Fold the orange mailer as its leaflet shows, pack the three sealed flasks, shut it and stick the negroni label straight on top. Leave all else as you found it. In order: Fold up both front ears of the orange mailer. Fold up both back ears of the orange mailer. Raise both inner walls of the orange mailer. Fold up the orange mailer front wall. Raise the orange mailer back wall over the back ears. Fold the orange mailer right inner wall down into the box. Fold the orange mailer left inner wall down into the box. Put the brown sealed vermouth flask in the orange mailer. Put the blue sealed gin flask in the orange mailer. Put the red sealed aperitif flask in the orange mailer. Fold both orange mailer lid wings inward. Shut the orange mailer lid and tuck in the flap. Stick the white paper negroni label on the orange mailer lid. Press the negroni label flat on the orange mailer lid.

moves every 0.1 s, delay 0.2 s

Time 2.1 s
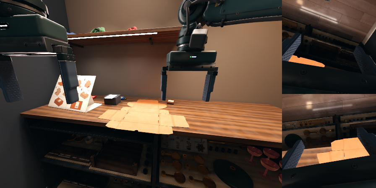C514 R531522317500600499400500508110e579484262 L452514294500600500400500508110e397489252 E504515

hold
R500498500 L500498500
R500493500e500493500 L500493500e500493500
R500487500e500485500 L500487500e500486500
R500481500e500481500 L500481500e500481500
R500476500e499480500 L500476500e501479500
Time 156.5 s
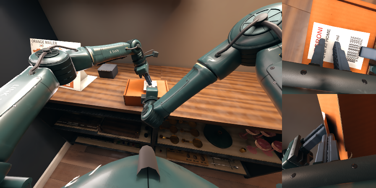C541 R512582351506527596499596473001e558510303 L512584367541591497493500400018e438531314 E503542

R500496491
R499497482e499500500 L501502501
R498496474 L501494500
R498494471 L500485495
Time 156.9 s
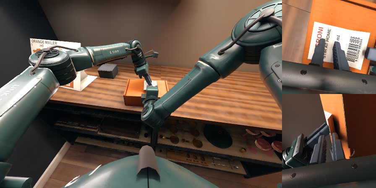C541 R511579347506526596499597474013e558509303 L512584367541591497493500400018e438531314 E503542

R498494480 L499483476
L497489460
L497502467
L499512483e489499498
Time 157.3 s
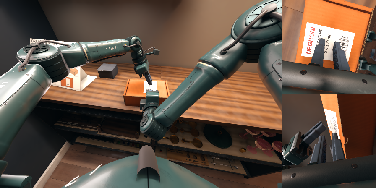C541 R511577339506526596499597474013e556508303 L512579356541591497493500400018e431526313 E503542

L500517494
L500514499
L499509500
hold
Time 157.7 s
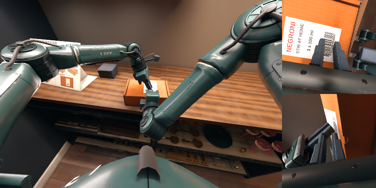C541 R511578339506526596499597474013e556508302 L512585353540591497493500400018e427527312 E503542

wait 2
R500500500
R508493499500500500537 L496493499500499500532
R522481498 L490474498
R531472498 L484459496500500500500
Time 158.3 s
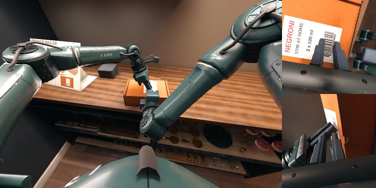C541 R512576338506526596499596474015e557507302 L511584353541591498494500400023e426527312 E503542

R534469497e543474479 L478457493
R534470497 L474460492
R534470498 L472460493
R526477498 L479469495
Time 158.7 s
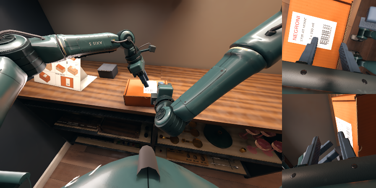C541 R525565338506526596499597474046e575495293 L503568351541591498494500400050e418519308 E503542

R512489498 L490486497
L498498500
hold
hold
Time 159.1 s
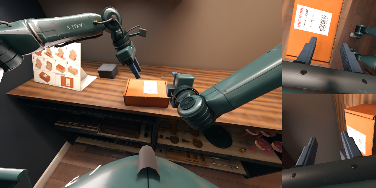C541 R533557337506526596499597474050e584490286 L496558349541591498494500400050e414516306 E503542

R500500500
hold
hold
hold
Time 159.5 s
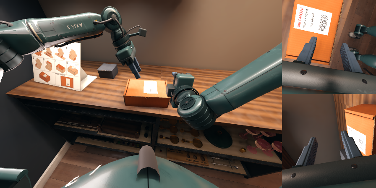C541 R533558337506526596499597474050e584491286 L496558349541591497494500400050e414516306 E503542

hold
hold
hold
hold
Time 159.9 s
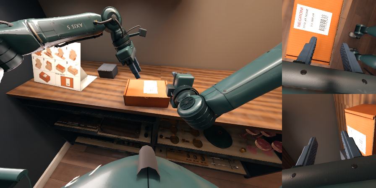C541 R533558337506526596499597474050e584491286 L496558349541591497494500400050e414516305 E503542

hold
hold
hold
hold
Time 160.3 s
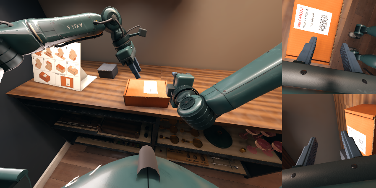C541 R533558337506526596499597474050e584491286 L496558349541591497494500400050e414516305 E503542

done
